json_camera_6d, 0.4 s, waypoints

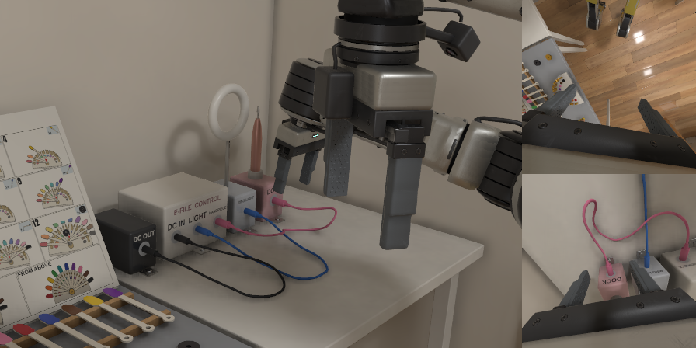R 60 15 1481, -19 89 42, -64 21 -74, 71. L 84 26 641, -5 95 31, 28 31 -91, 110. Base. Camera 555, 5 -95 -31
{"right": {"position": [0.060, 0.015, 1.481], "rotation": [0.744, 0.411, -0.527, -0.640, 0.208, -0.740], "gripper": 0.071}, "left": {"position": [0.084, 0.026, 0.641], "rotation": [0.959, -0.042, 0.281, 0.280, 0.307, -0.910], "gripper": 0.110}, "base": [0.000, 0.000, 0.000]}

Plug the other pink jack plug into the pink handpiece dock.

{"right": {"position": [0.098, -0.016, 1.409], "rotation": [0.736, 0.442, -0.513, -0.640, 0.206, -0.740], "gripper": 0.107}, "left": {"position": [0.084, 0.026, 0.641], "rotation": [0.959, -0.042, 0.281, 0.280, 0.308, -0.909], "gripper": 0.110}, "base": [0.000, 0.000, 0.000]}
